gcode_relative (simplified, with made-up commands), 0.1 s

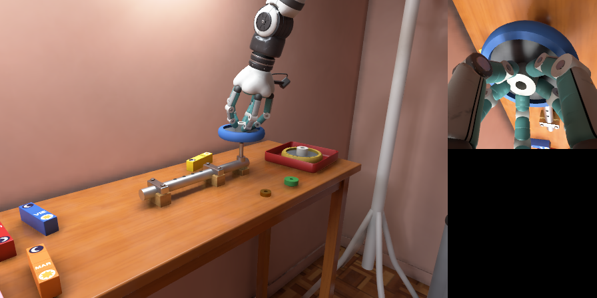R 698 -1 142, 30 1 -95, -29 95 -8, 27, tips 0 -20 146, 20 -7 146, 13 18 147, -13 18 146, -22 -7 146. Camera 226 644 311, 61 -74 -29, -77 -64 1

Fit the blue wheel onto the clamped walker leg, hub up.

G91 G1 X-0.5 Y-0.4 Z-2.5 A0.0 B0.0 C0.0 S12.0
